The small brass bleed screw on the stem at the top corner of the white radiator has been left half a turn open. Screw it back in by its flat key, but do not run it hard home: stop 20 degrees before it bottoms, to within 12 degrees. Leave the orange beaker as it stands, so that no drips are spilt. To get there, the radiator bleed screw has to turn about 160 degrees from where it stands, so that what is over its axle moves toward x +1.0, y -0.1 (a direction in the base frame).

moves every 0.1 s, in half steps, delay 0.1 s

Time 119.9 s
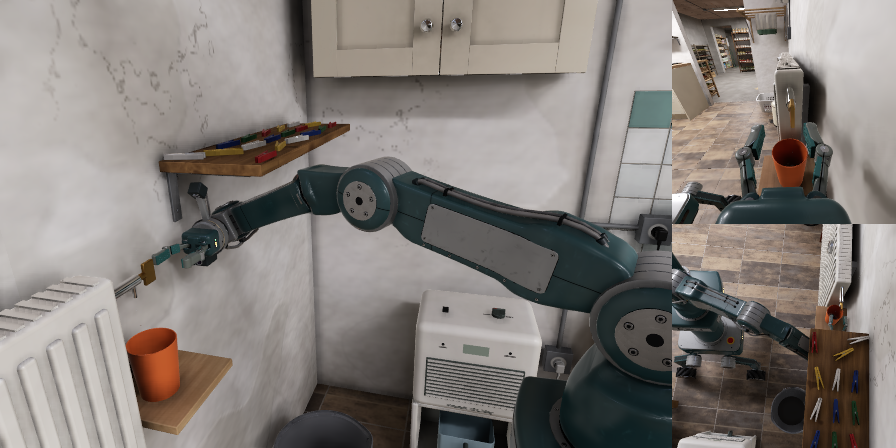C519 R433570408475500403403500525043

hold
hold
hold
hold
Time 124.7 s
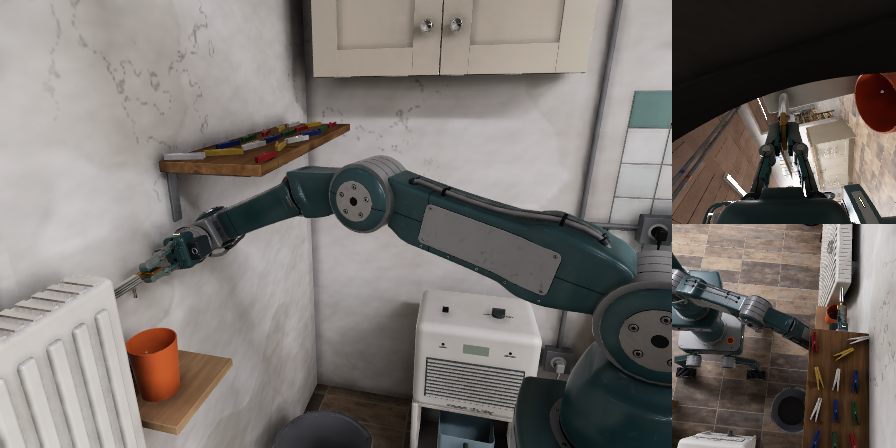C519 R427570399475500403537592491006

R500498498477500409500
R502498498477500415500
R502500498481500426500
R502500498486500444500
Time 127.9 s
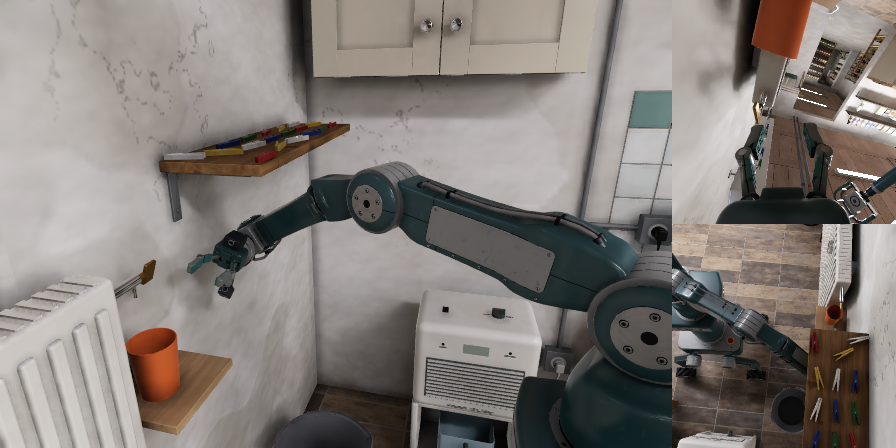C519 R442580417475499403591535476043

hold
hold
hold
hold
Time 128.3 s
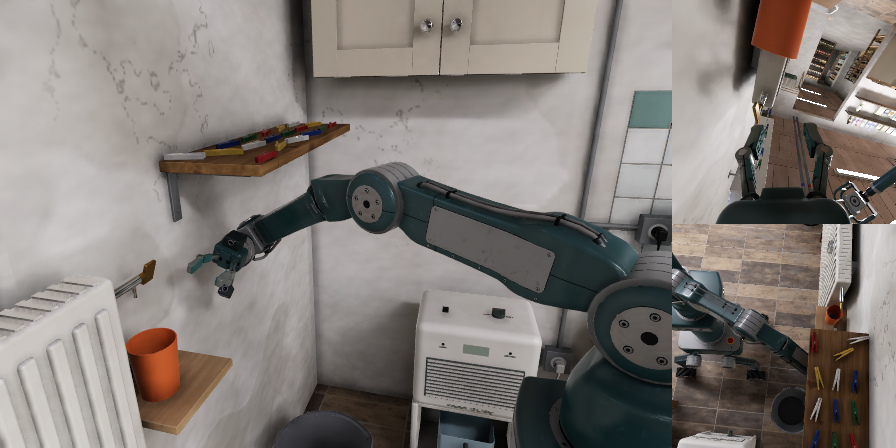C519 R442580417475500403591535477043

hold
hold
hold
hold
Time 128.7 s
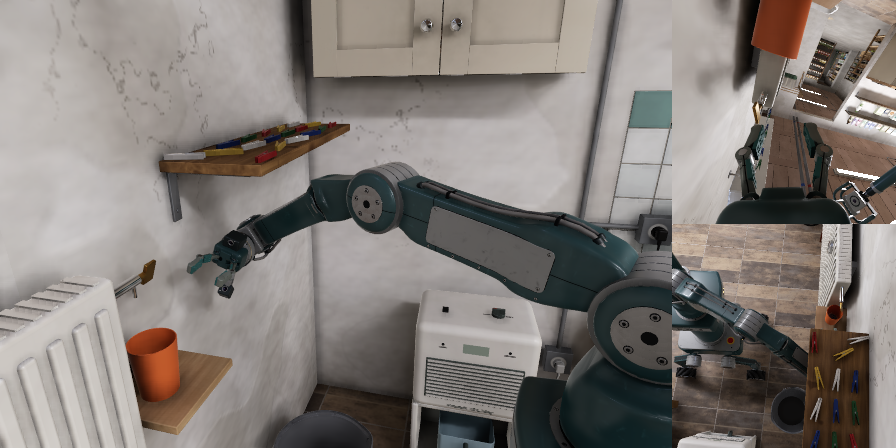C519 R442580417475500403591535477043

hold
hold
hold
hold
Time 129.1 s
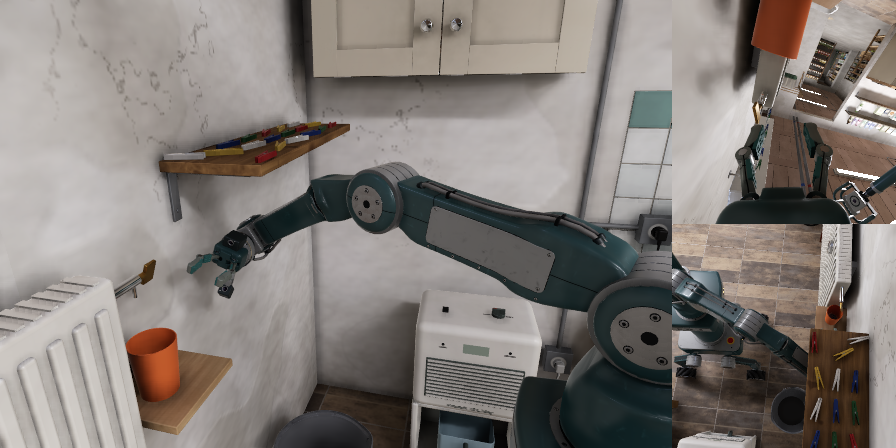C519 R442580417475500403591535477043

hold
hold
hold
hold
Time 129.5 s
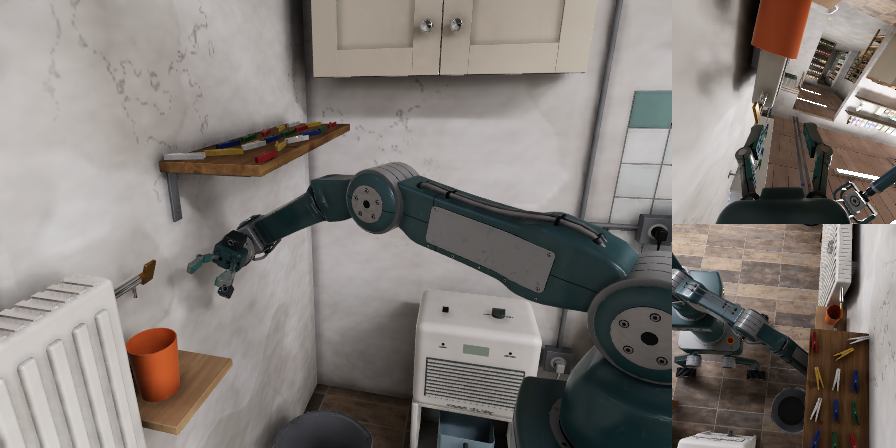C519 R442580417475500403591535477043

done
